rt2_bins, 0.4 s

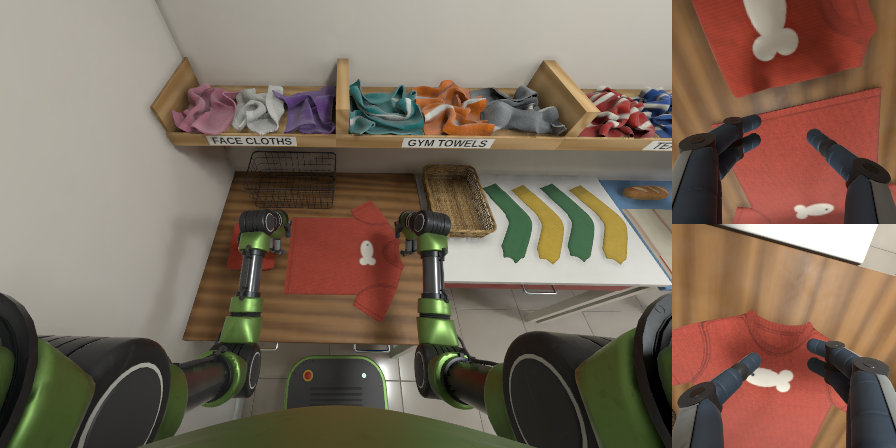R 538 -236 876, -1 0 -100, -96 -29 1, 50, tips 0 -34 146, 12 33 147, -12 33 147. L 542 187 877, -1 0 -100, 94 -33 -1, 50, tips 0 34 146, 12 -33 147, -12 -33 147. Base. Head 0 57. Camera 103 0 1679, 54 0 -84, 0 -100 0

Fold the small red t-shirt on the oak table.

0 169 134 108 128 129 125 153 128 128 128 128 128 128 128 128 128 168 118 107 128 128 128 154 128 128 128 128 128 128 128 128 128 128 128 128 128 128
